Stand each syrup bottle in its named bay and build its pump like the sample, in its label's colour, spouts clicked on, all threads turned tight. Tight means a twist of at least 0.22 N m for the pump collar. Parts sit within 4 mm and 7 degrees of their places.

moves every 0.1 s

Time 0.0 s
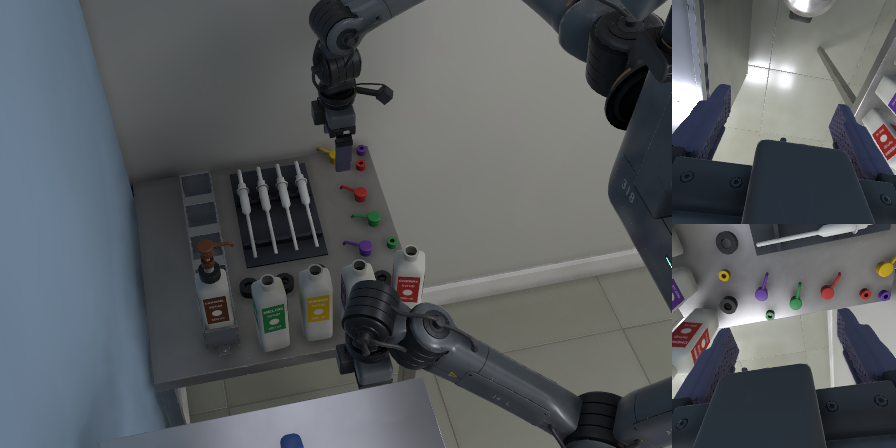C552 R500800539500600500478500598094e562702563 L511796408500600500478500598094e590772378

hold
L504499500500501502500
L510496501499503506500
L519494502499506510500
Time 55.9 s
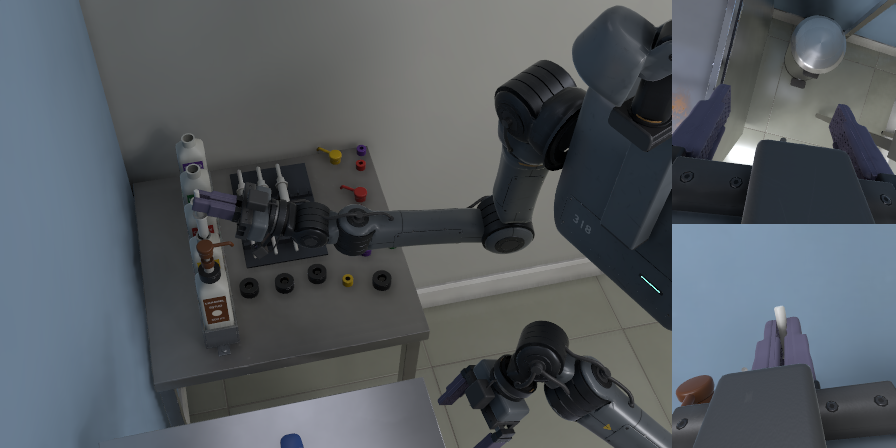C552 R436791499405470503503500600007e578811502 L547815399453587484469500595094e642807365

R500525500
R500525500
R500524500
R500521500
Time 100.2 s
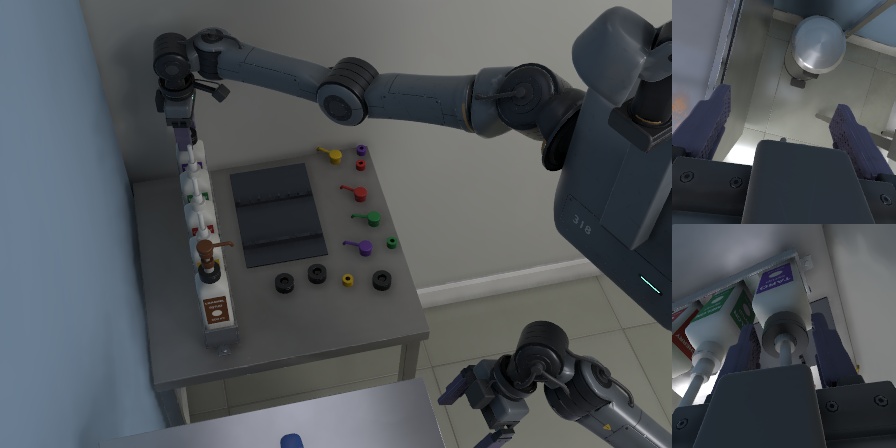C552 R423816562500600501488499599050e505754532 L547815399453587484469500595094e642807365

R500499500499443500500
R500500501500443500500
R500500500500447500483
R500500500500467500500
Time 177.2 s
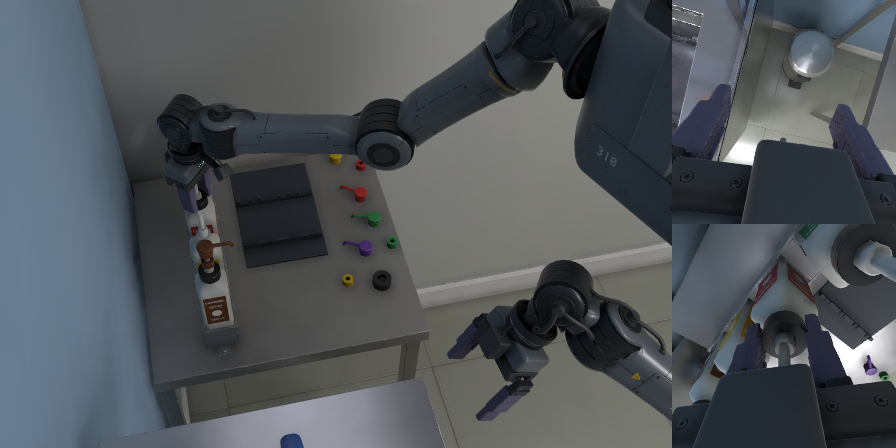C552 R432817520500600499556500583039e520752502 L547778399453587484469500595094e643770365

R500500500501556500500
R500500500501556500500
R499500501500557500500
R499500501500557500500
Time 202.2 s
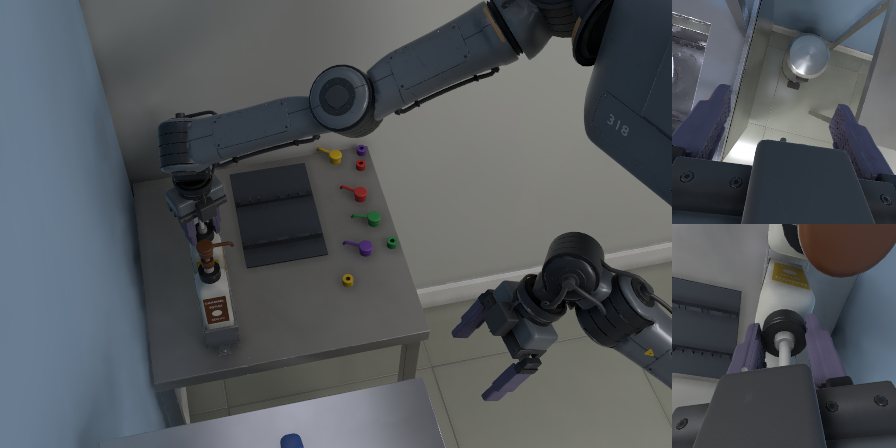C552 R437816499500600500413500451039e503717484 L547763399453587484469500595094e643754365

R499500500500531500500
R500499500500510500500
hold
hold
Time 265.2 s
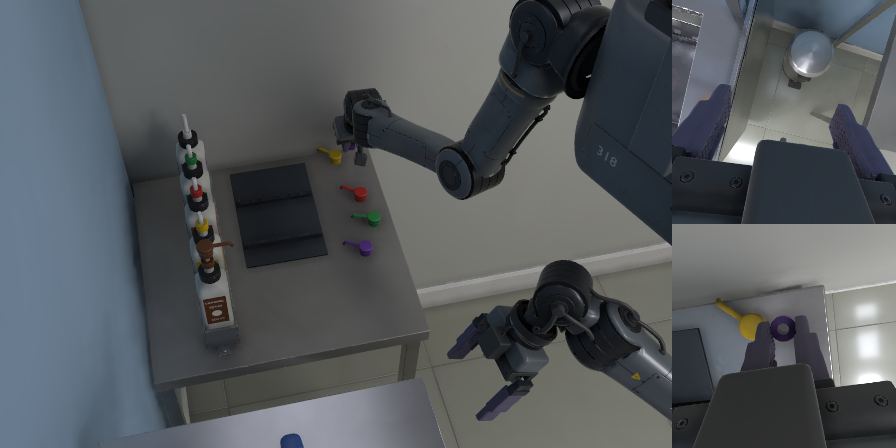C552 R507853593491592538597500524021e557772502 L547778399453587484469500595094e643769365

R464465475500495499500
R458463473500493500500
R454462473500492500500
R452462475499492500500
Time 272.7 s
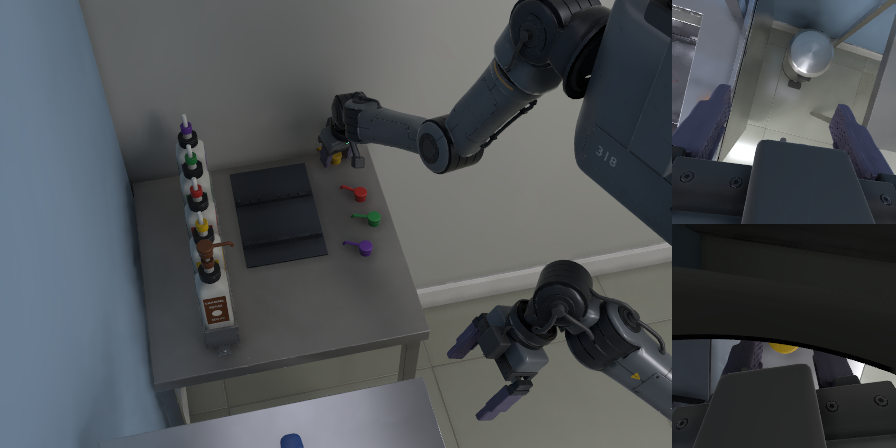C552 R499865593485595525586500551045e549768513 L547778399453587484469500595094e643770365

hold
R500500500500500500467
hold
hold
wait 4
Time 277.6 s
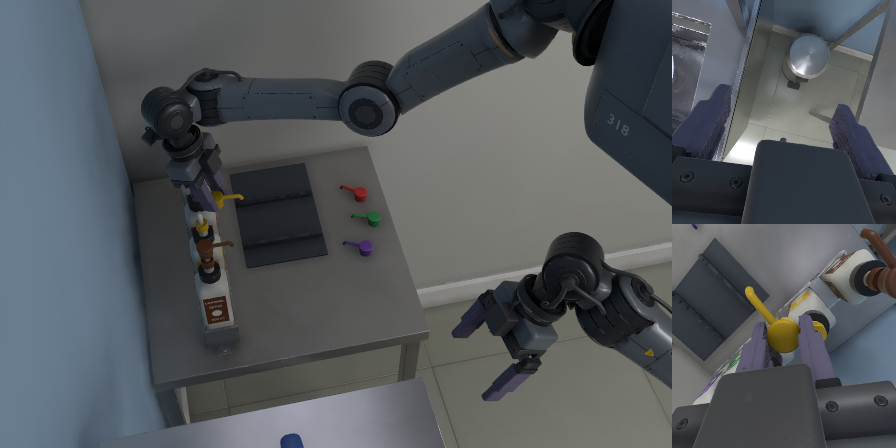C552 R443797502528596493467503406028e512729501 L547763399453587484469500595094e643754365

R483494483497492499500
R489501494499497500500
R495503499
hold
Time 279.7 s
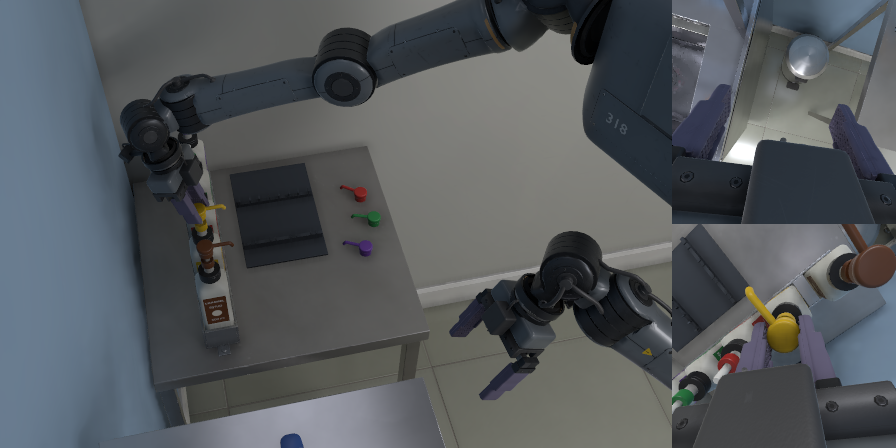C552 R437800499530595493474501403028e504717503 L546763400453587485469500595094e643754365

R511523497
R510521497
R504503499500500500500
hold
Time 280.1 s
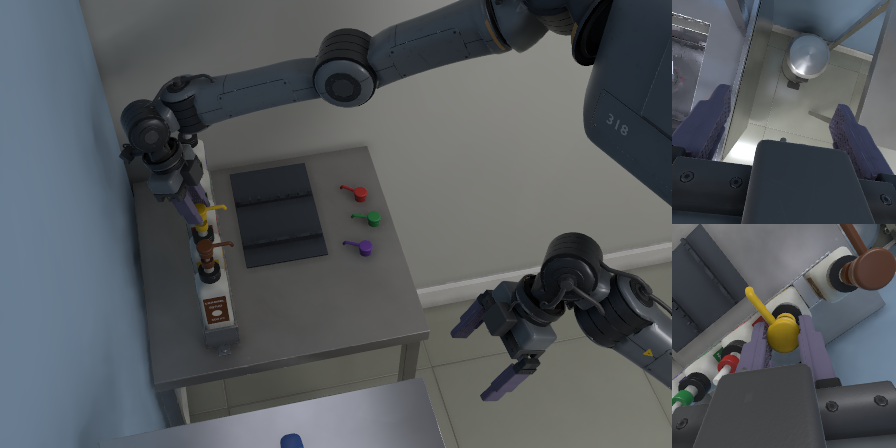C552 R437800498530595493474501403028e503717503 L547764399453587484469500595094e643754365

hold
hold
hold
R502502499
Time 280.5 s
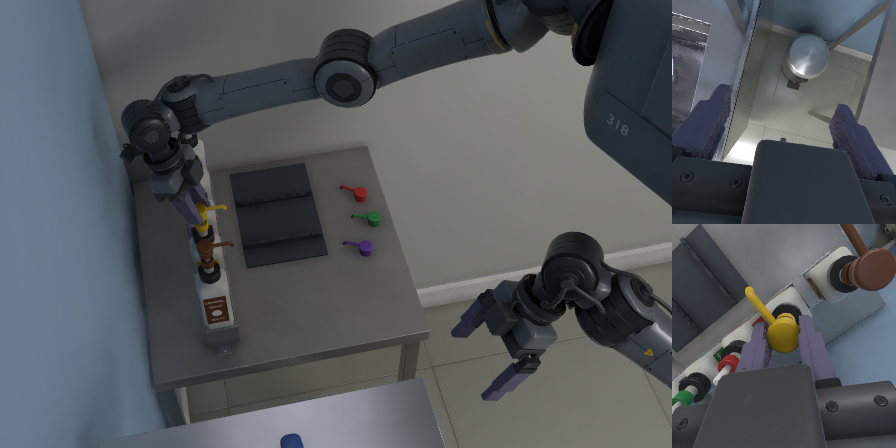C552 R437800499530595492474500403028e504717503 L547763400453587485469500595094e643754365

R502501499
hold
R501498500
R501496500500501500500
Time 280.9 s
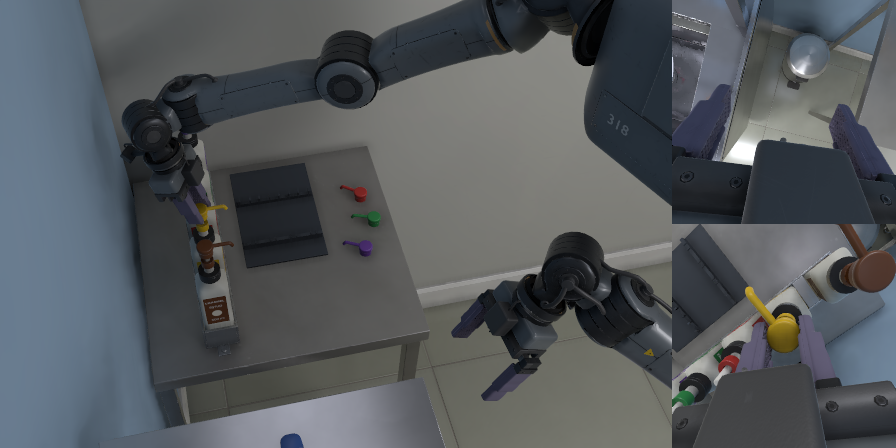C552 R438800498529595493474500403028e504718503 L547763399453587484469500595094e643754365

R501496500
hold
hold
R500502500
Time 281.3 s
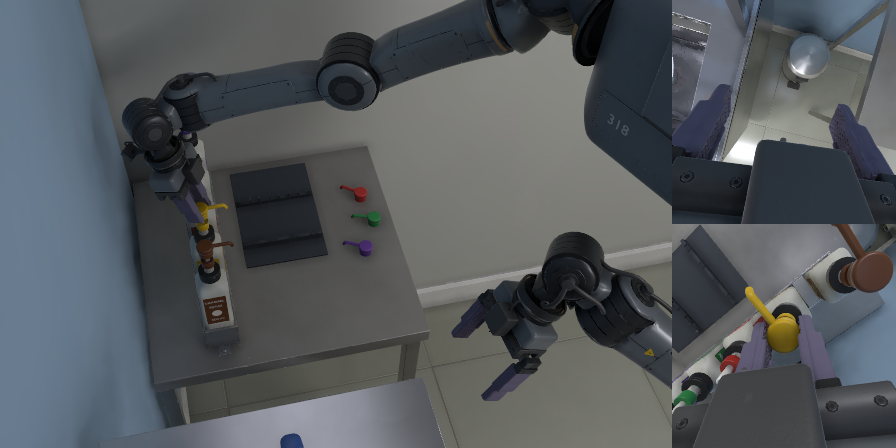C552 R438799498529595492473500404028e505719503 L547763399453587484469500595094e643754365

R500504500500500500518 L500501500
R500504501
hold
R501501500
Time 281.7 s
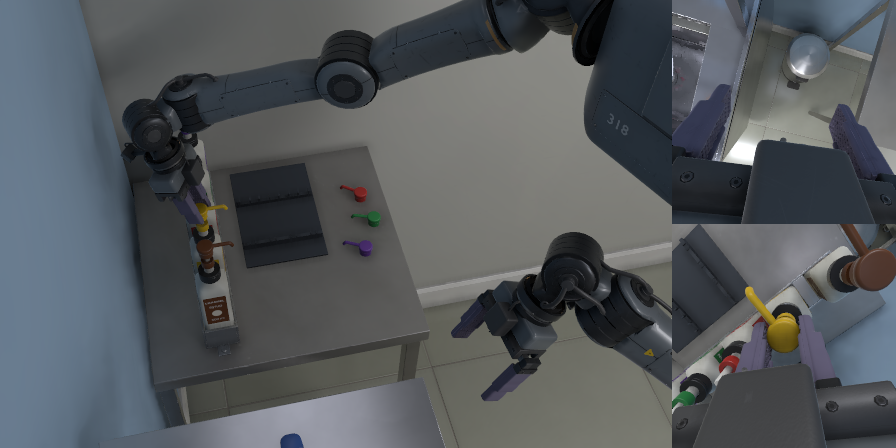C552 R438800499529595492473500404028e504718503 L547763399453587484469500595094e643754365

hold
hold
hold
hold
R500492500
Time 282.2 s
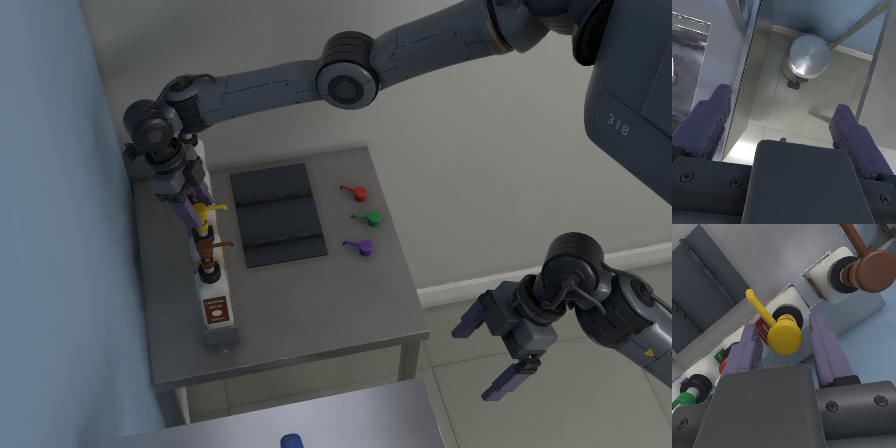C552 R438800499529595492473500404046e504719503 L547763399453587484469500595094e643754365

R501482502
R503475509499500500500
R508476520
R514490537500501500500
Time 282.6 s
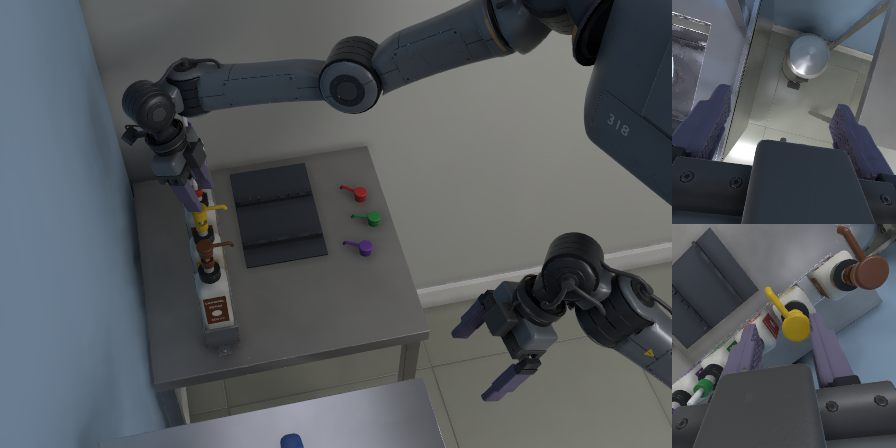C552 R439791503528596492474500404046e506722504 L547763399453587484469500595094e643754365

R521507550501502500500e516517516
R528521554502503502500
R533529550502503504500
R537534545502504505500
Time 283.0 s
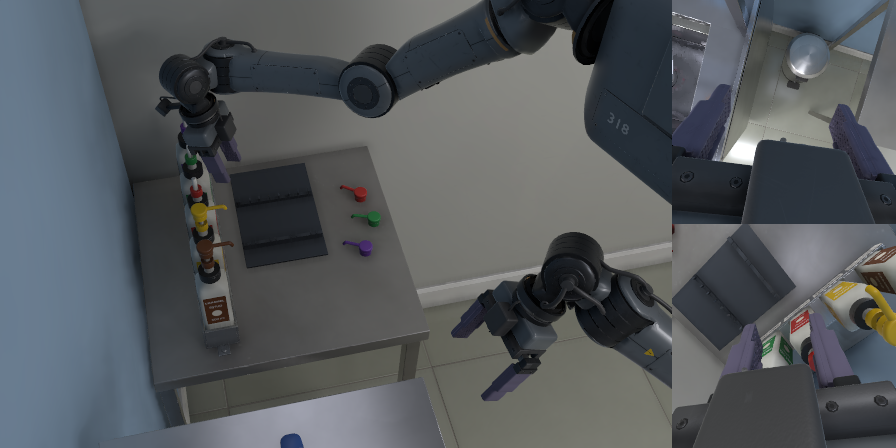C552 R451798525525597493470501405046e516732511 L547763399453587485469500595094e643754365

R539536541503504506500
R542538537503504506500
R544539533503504506500
R545539531503504507500
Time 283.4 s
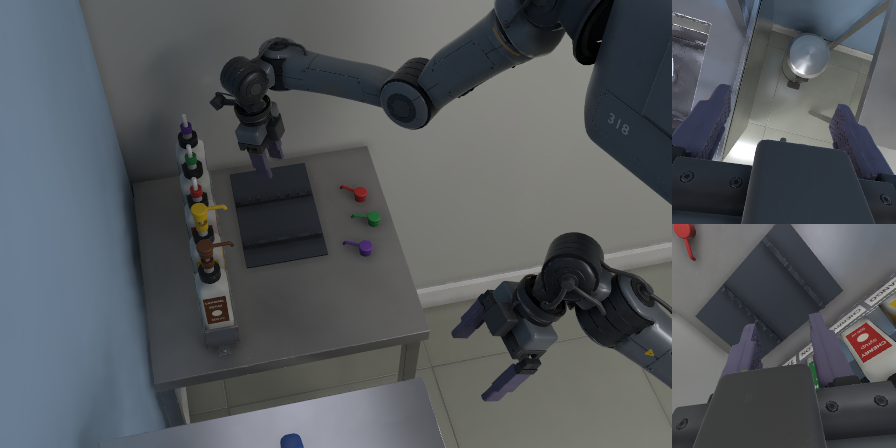C552 R470815541515599496464502407046e535744518 L547763399453587485469500595094e643754365

R546539529502504507500e557521520
R548539527502504507500e559516519
R549539526502504507500e560510519
R549539524502503506500e555503518
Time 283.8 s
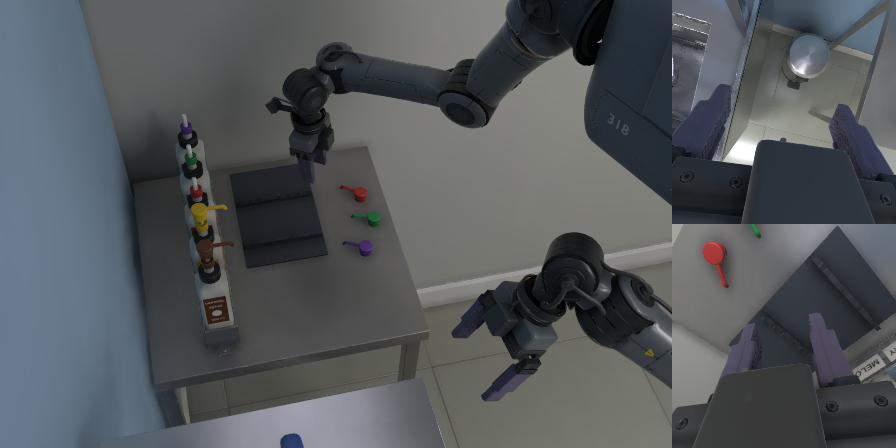C552 R488830552506600498458501409046e561751526 L547763399453587485469500595094e643754365

R548540523501502505500e548499516
R543540521e534497513
R538539519e520496511
R523530514e507496508
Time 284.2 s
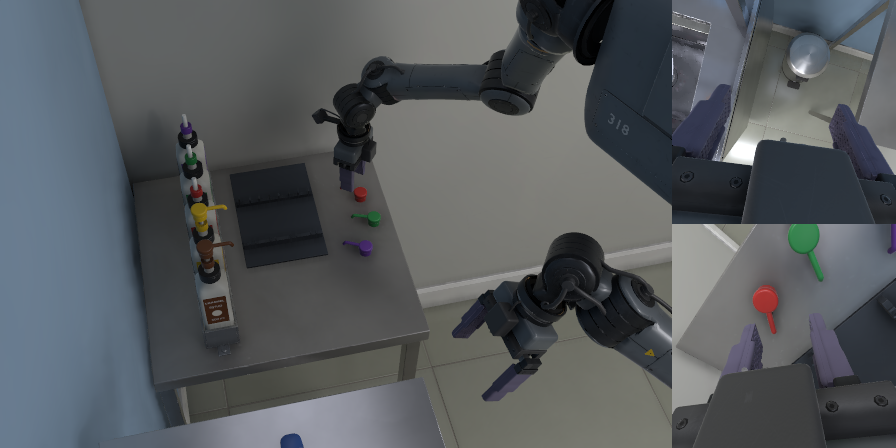C552 R511850562501600499456499410046e576750532 L547763399453587485469500595094e643754365

R511520509e499497504
R503510504
R501503501501500500500
R500500500
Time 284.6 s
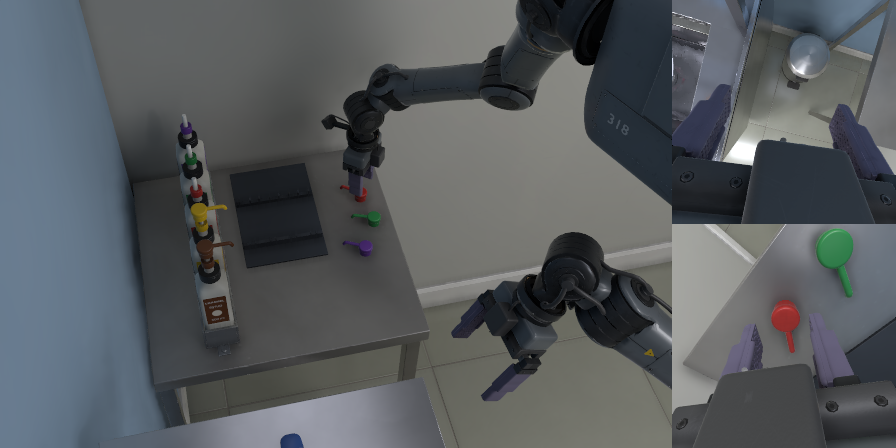C552 R513856565500600500456500410046e575750534 L547763399453587484469500595094e643754365

hold
hold
hold
R499510499
R498520499
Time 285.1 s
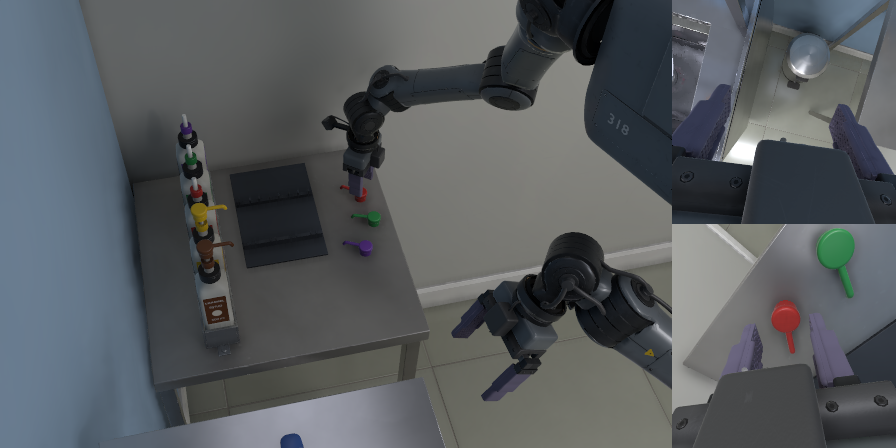C552 R514857565500600500456500410046e574750534 L547763399453587484469500595094e643754365

R498523499
R499521500
R500513500
hold
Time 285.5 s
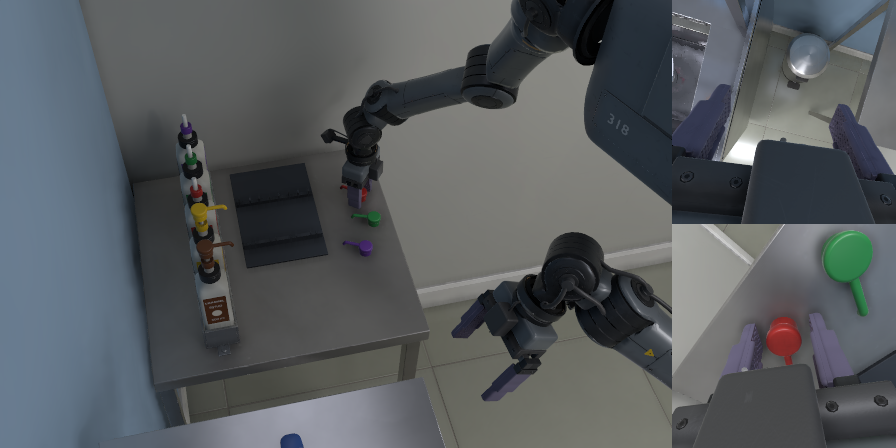C552 R513866565500600500456500410046e567749534 L547763399453587484469500595094e643754365

hold
R500500500500500500460
R500500500500500500460
R500500500500500500460
hold
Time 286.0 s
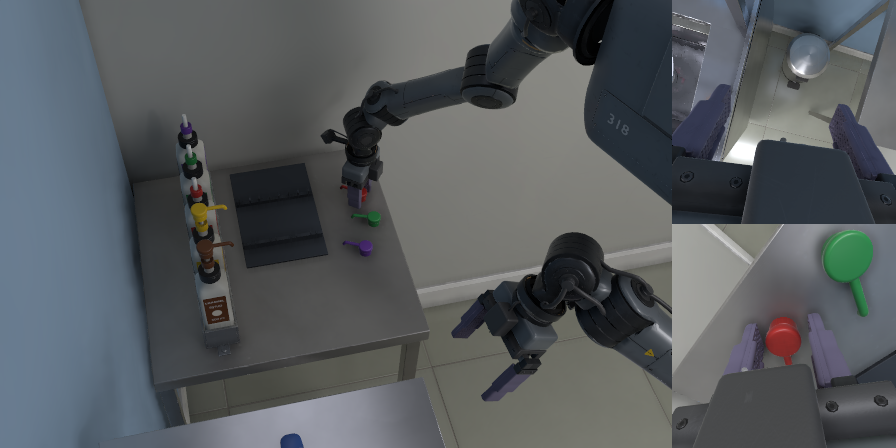C552 R513866565500600500456500410036e567749534 L547763399453587484469500595094e643754365

R500500500500500500464
hold
hold
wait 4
R499493499
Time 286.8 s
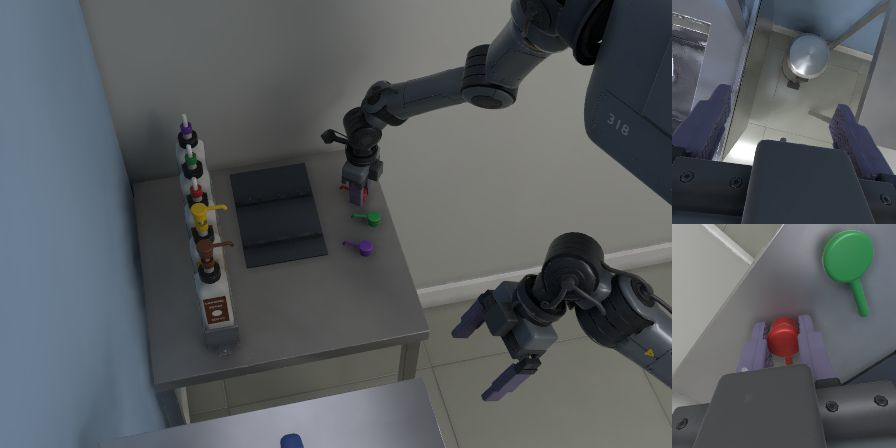C552 R513866565500600500456500410027e567749534 L547763399453587484469500595094e643754365

R496484497500501500500
R487472491499503500500e514504494
R477462485499508500500e510507487
R466457479500522500500e501510477
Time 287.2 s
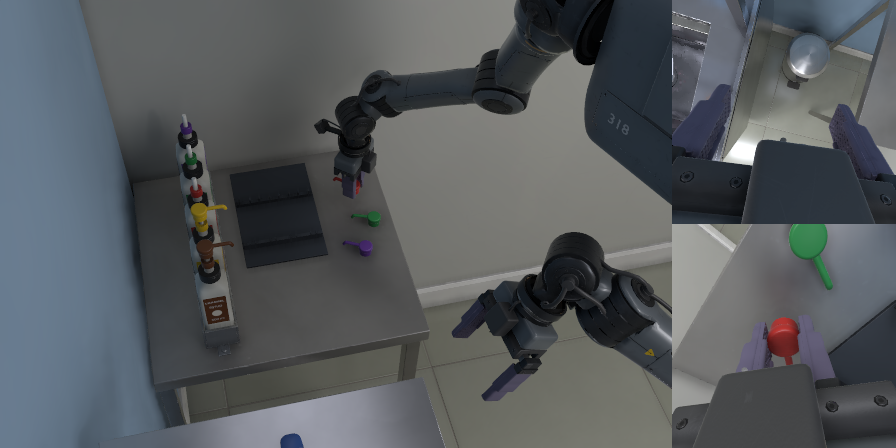C552 R507854561500600500451500413027e572751531 L547763399453587484469500595094e643754365

R460456475500536500500e490513466
R457456472500544500500e480513458
R456458471500549499500
R455460471499550499500
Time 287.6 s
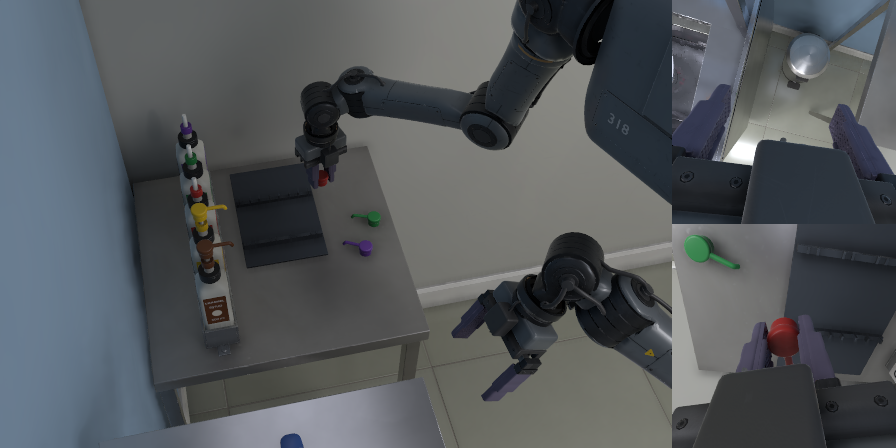C552 R489835550500600500409500459027e565756515 L547763399453587484469500595094e643754365

R454460471500550500500
R454461471500550500500
R454461471500550500500
R453461472500549500500
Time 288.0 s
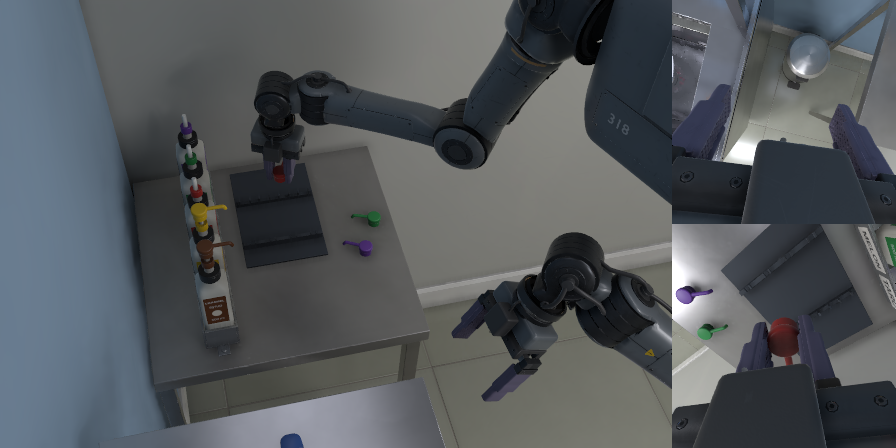C552 R469818537500600500406500534027e553755505 L547763399453587484469500595094e643754365

R453462472500549499500
R453462471499550500500
R453464472500547500500
R455471476500537500500
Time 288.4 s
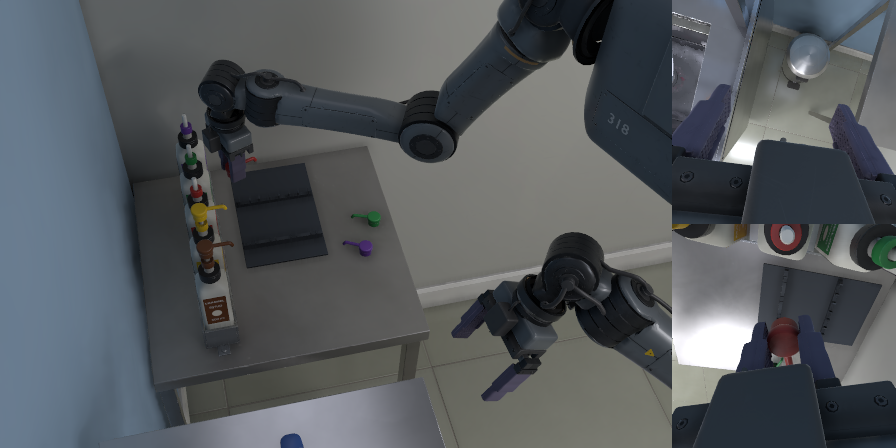C552 R448801525500600500454500589027e536748504 L547763399453587484469500595094e643754365

R458479482500525500500
R468491489499514500500
R479501495
R491504499
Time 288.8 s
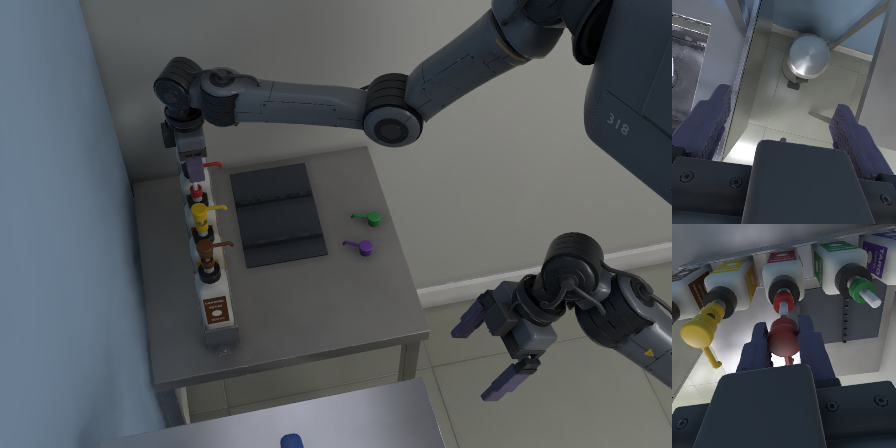C552 R433796520500600499477501597027e522739503 L547763399453587484469500595094e643754365

R497502500
hold
hold
R500503500501501500500
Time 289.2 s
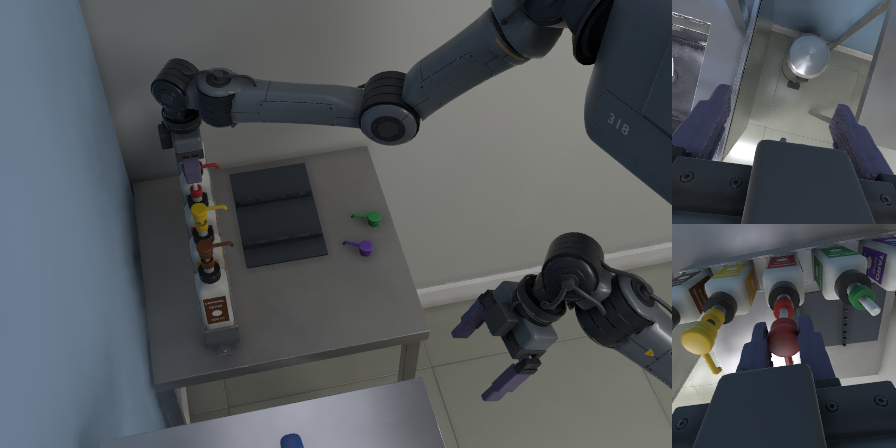C552 R432797520500600499477501597027e521738503 L547763399453587484469500595094e643754365

R500506499
R500509499
R500509500
R501506500
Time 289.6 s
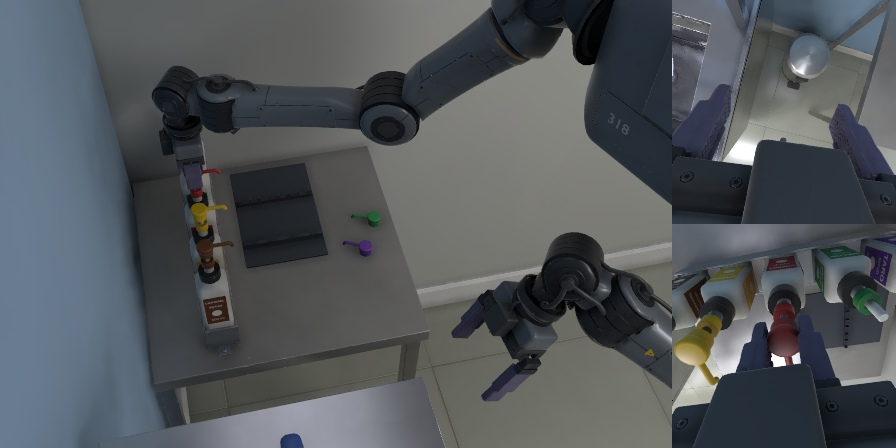C552 R433800520500600500477500597027e521738503 L547763399453587484469500595094e643754365

hold
hold
hold
R502508499
R504516498499500499500
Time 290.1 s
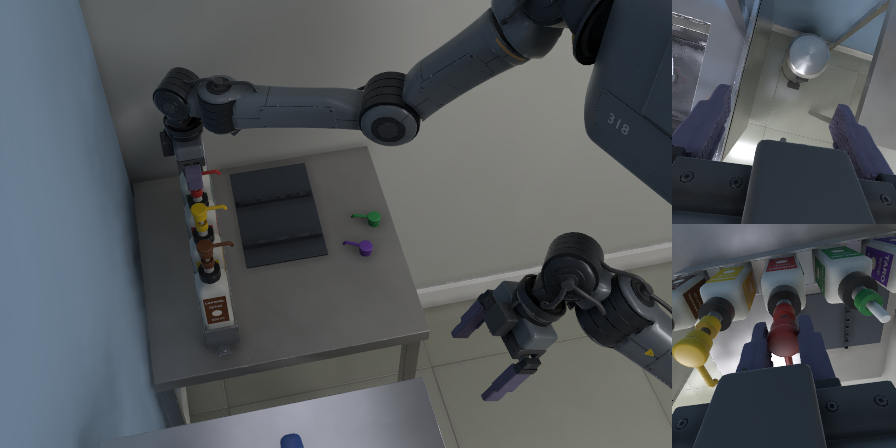C552 R433801520499600500477500597027e521738502 L547763399453587484469500595094e643754365

R507519498499500498500
R510523496500500497500
R511525496
R510523496
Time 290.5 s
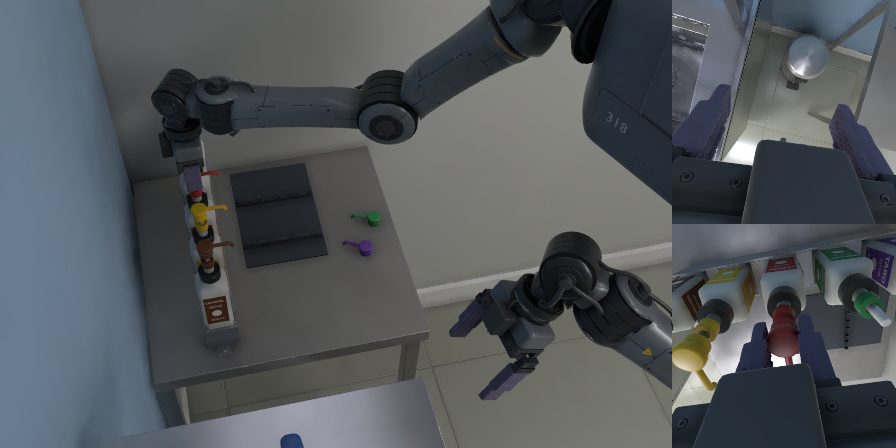C552 R432802520500600500478500597028e521738502 L546763400453587485469500595094e643754365

R508515497499500499500
R505507498499500500500
R502500499
R500495500500500500500
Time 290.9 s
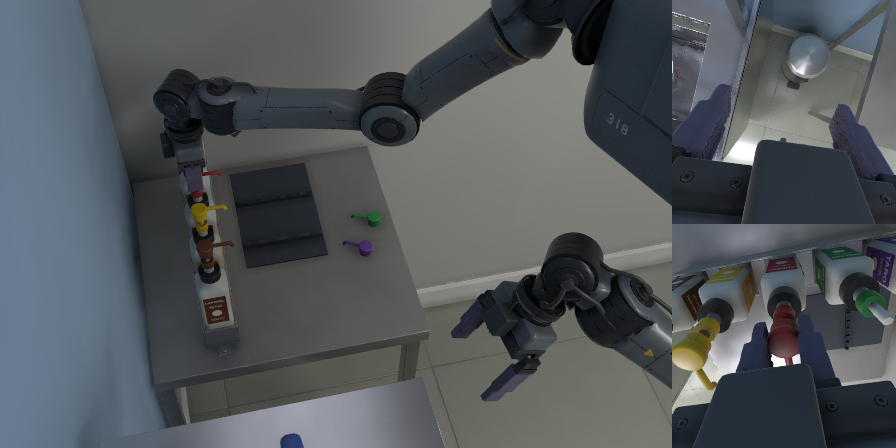C552 R433802520500600500478500597027e521739502 L547764399453587484469500595094e643754365

R499494500
R499495500
hold
hold
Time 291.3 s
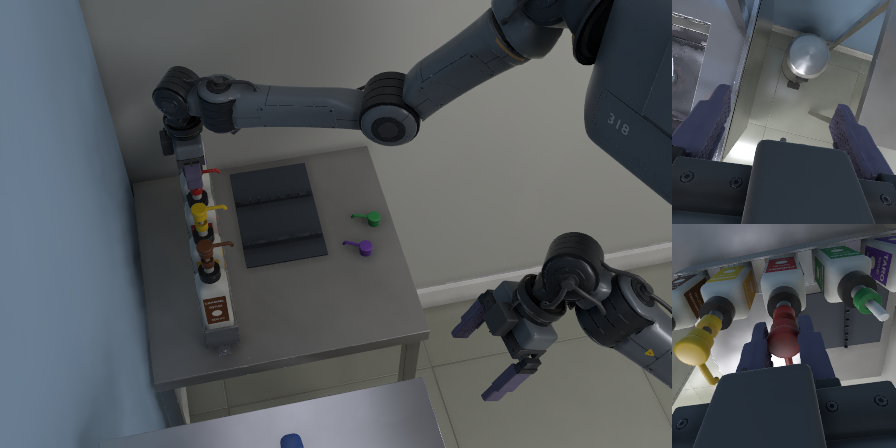C552 R433800520500600500478500597027e521738503 L547763399453587485469500595094e643754365

R500504500
R500507500499500500518
R500505500
R500502499500500500500
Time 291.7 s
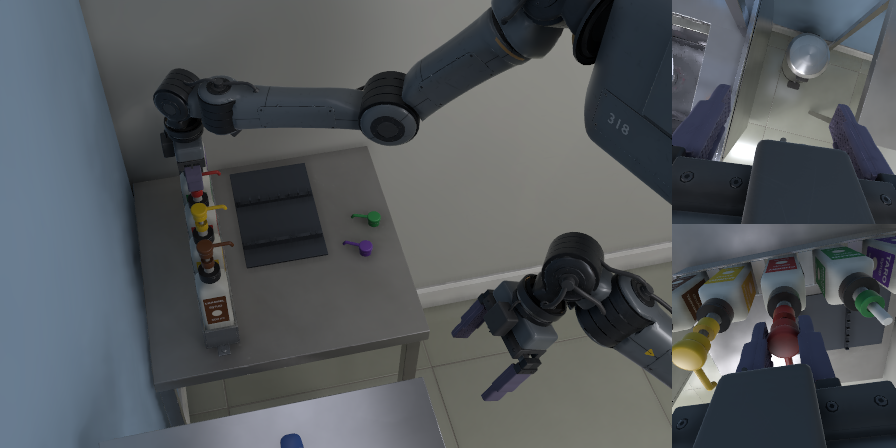C552 R433802520500600499478500597028e521738503 L547763400453587485469500595094e643754365

R500501499
hold
hold
hold
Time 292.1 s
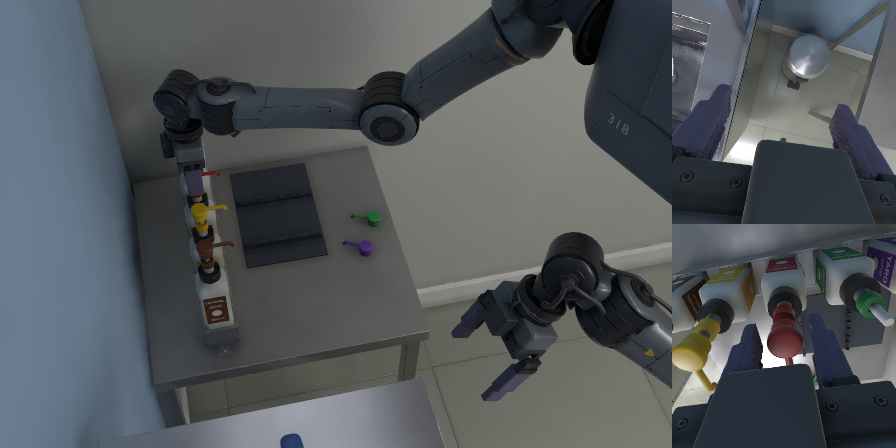C552 R433802519500600500478500597045e521738502 L547763399453587484469500595094e643754365

hold
R506496501
R513491503
R523488506
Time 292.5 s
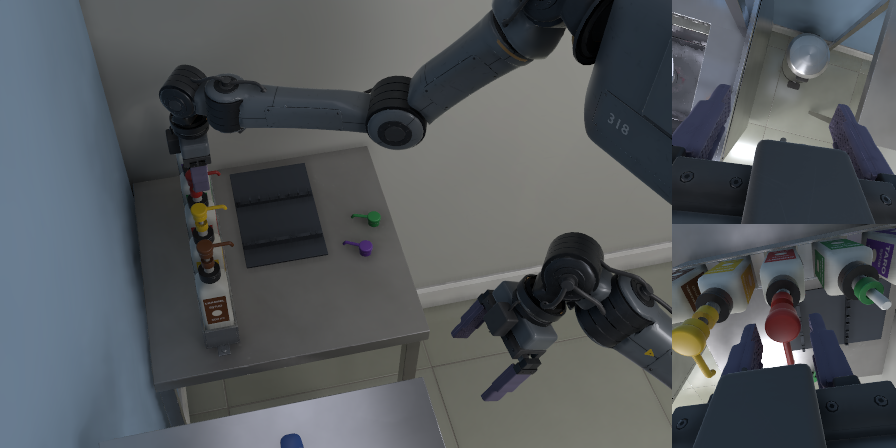C552 R437799520500600500478500597045e524741503 L547763399453587484469500595094e643754365

R531488508
R541499510500501499500
R548512513500501498500
R551527514500502497500
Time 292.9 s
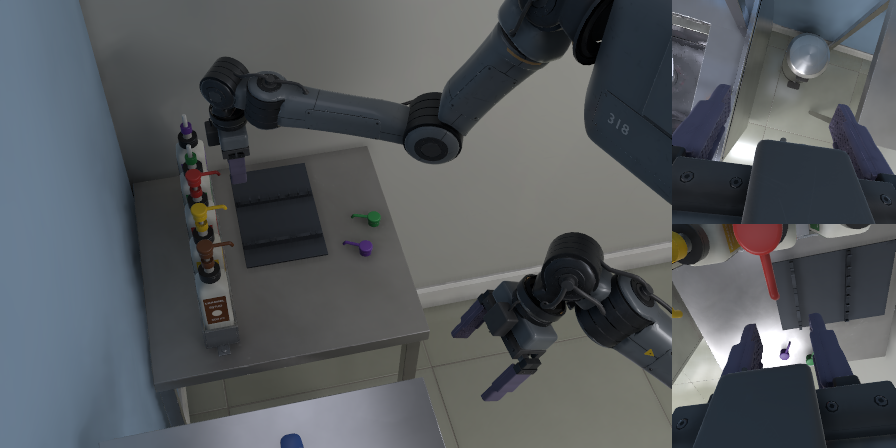C552 R455801525501600500479501598045e540750504 L547763399453587485469500595094e643754365

R550536515501502497500
R549540515501502496500
R547542515501502496500
R546542515501503496500
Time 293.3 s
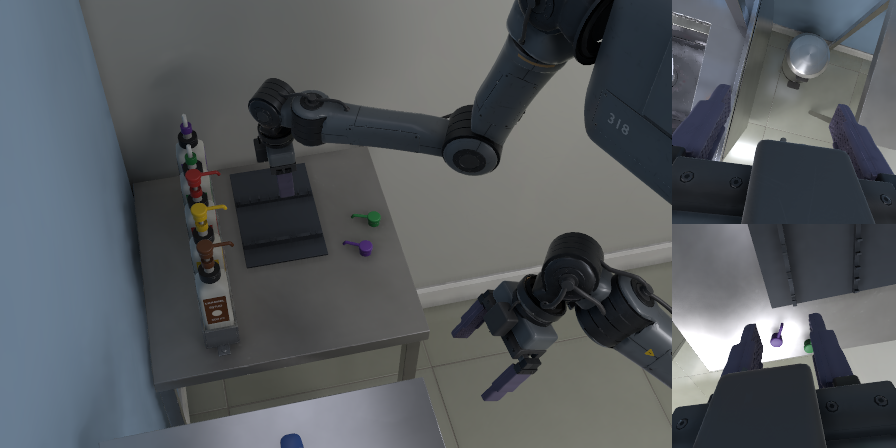C552 R477819531506600501482500598045e557756503 L547763399453587485469500595094e643754365

R547542516500503496500
R547542517500502497500
R547541517501502497500
R547540517501502497500
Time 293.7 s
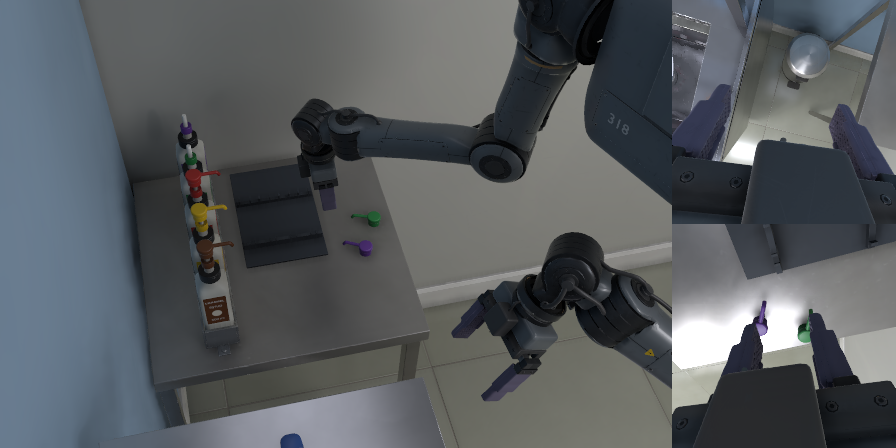C552 R498837539512599501486501599045e569759501 L547763399453587484469500595094e643754365

R547538518501503497500
R545536517501502497500e515501496
R539532515501501498500
R527523511
